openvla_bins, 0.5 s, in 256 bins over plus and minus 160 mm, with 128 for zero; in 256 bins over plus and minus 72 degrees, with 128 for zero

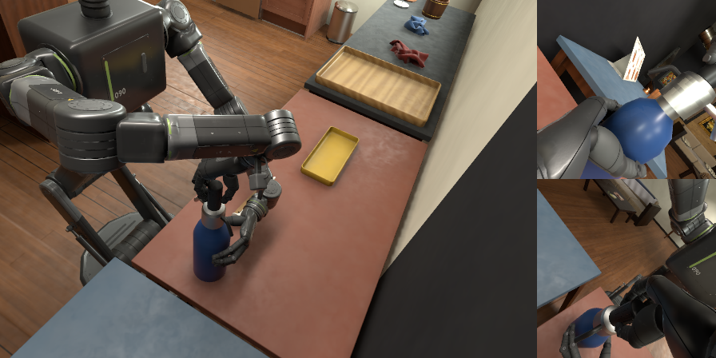R -116 39 781, -16 67 73, -98 -21 -2, 23, tips 15 27 124, 21 67 126, 3 64 125, -13 61 121, -28 63 109. L -143 155 906, -93 23 -29, -37 -72 59, 85, tips 15 2 125, 21 -97 125, 4 -98 125, -12 -98 122, -28 -95 107. Base. Camera 918, 15 -67 -72

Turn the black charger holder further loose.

128 128 128 126 138 138 84 128 111 132 129 140 130 128 136 130 128 133 128 128 132 128 128 128 128 128 128 128 184 128 128 128 128 128 128 128 128 128 128 128 128 128 128 128 128 128 128
